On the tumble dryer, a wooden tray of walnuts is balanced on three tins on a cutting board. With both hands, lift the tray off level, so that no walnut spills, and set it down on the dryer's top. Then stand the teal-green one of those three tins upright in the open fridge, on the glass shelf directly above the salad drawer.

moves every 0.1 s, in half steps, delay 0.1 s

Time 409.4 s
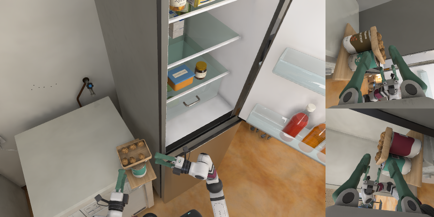C552 R493752365405500531500600500046e572805350 L455752346508500600500400500046e418800292

R500512498 L500512500e506518485
hold
hold
L502502500
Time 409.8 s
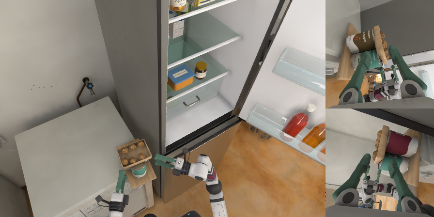C552 R493753364405500531500600500046e572806349 L455753346508500600500400500046e419803290

hold
hold
R496500503 L501500504
R491500506 L502500512500502500500
R483500509 L503500520
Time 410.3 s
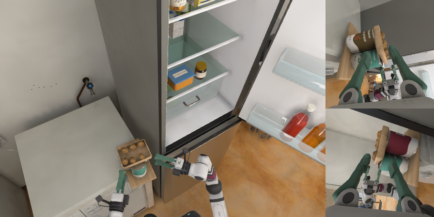C552 R492753365405500531500600500046e571806349 L456753347508500600500400500046e418802292

R477500510 L502498526
R477500510500502502500 L503498528
R477500510 L504498526
R481498507 L504500522
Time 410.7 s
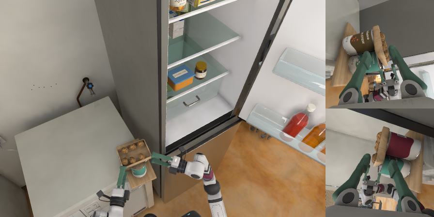C552 R487753367405500531500600500046e568805348 L456753353508500600500400500046e418801295

R487498504 L500500514
R494500503 L501500508
hold
hold
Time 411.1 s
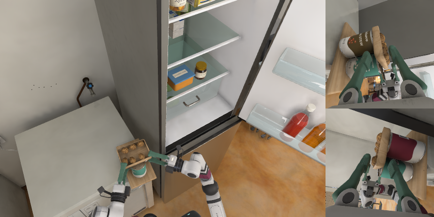C552 R485753368405500531500600500046e566805348 L457753355508500600500400500046e418801296

R500500500500500500460 L500500498500502500460
R500500500500500500460 L500500498500502500460
R500500500500500500460 L500500500500500500460
R500500498500500500460
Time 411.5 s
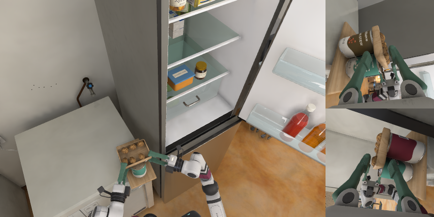C552 R485753368405500531500600500038e566805348 L456753355509500600500400500046e418801297

R500500498500500500461
R500500500 L500500500500500500460
hold
hold
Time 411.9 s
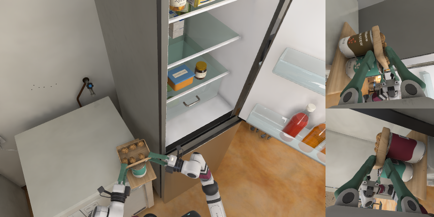C552 R485753368405500531500600500021e566805348 L456753355509500600500400500022e418801297

hold
hold
hold
hold
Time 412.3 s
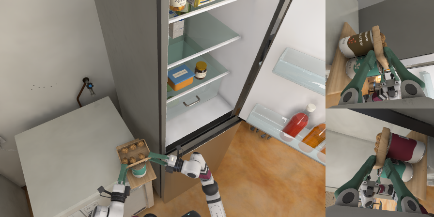C552 R485753368405500531500600500021e566805348 L457753355509500600500400500021e418801297

R502496500 L500494500
R502490500 L500488498
R502478498 L500478498
R506470497 L504470497502500500500
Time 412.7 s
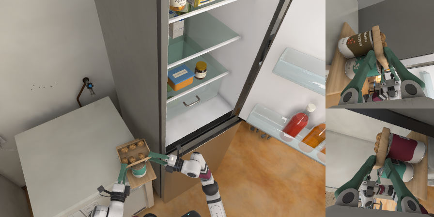C552 R485750368405500531500600500021e566802347 L456750356509501600500400501021e420800293

R519468491500502500500 L517468493502504500500
R535470482 L530470487502510502500
R549478476500502500500 L544476483502516502500
R554486473500504500500 L550484482502520500500
